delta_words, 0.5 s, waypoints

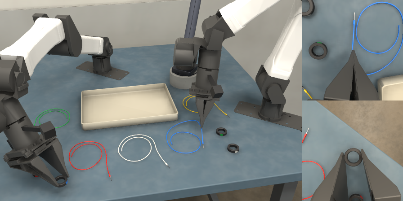R -196 507 500, 42 87 -28, -53 -1 -85, 28. L 130 522 705, -9 96 -26, -99 -5 13, 0. Camera 553, 0 54 84, 100 1 0

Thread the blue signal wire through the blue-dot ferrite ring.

R right 10 down 1 away 8 tipnear 1 ccw 2 tipleft 1 close 10 L right 3 up 6 tipaway 0 open 1
